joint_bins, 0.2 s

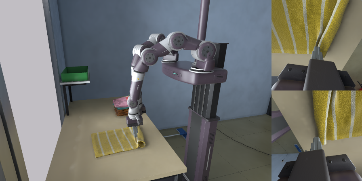R joints -26 72 29 76 1 13 -61, 338 -55 69, -16 -8 -98, 98 -7 -16, 0. L joints -15 71 36 61 0 15 -80, 416 96 64, -7 1 -100, -100 7 7, 0. Torso joints 953. Base. Camera 665 966 639, -26 -92 -30, -96 28 0

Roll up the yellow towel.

128 128 128 128 128 128 128 0 130 142 124 115 127 123 128 0 128 128 128 128
